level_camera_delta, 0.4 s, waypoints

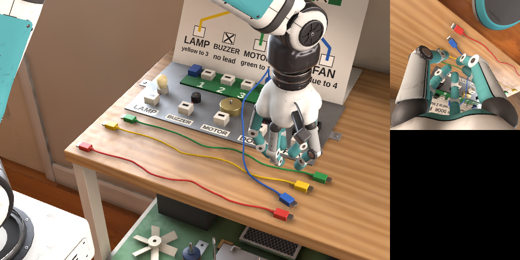R 125 664 768, -1 100 2, -64 -2 77, 38, tips 0 -33 147, 16 -5 147, 14 20 147, -14 19 147, -15 -5 147. Base. Camera 1583, -3 62 78, 100 4 0

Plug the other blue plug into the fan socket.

R501524486499488498501t500500500i500500500m500500500r500501500l500500500 B500500500
